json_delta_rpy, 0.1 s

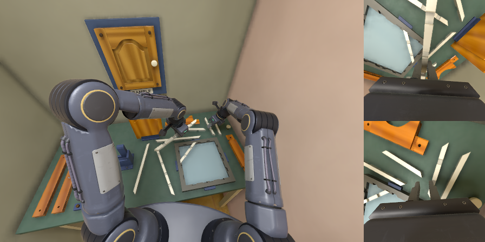R 674 -122 65, 10 35 -93, 66 -72 -20, 23. L 488 76 191, 20 -1 -98, 63 77 12, 13. Base. Camera 53 8 769, 67 7 -74, 11 -99 0

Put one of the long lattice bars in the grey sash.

{"right": {"position": {"x": 6.4, "y": -4.8, "z": 0.0}, "rotation": {"roll": 0.9, "pitch": -0.3, "yaw": -4.3}}, "left": {"position": {"x": -7.9, "y": -16.1, "z": -15.9}, "rotation": {"roll": -0.2, "pitch": 0.0, "yaw": 1.1}, "grip": 0.00}}
